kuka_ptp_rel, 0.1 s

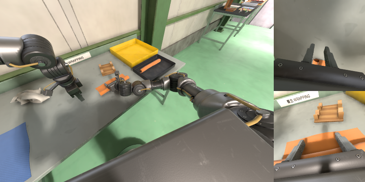R joints 59 24 -88 103 9 -60 -110, 644 -29 22, 86 31 -41, 34 -94 1, 89. L joints 113 20 -117 104 -67 16 102, 518 164 86, 0 0 -100, 94 34 0, 29. Torso joints 634. Base. Head -22 52. Camera 119 -27 523, 58 -23 -79, -37 -93 0

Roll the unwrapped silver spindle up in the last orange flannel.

R: PTP_REL {A1 0.03, A2 -0.29, A3 0.25, A4 -0.76, A5 -0.45, A6 0.46, A7 0.23}
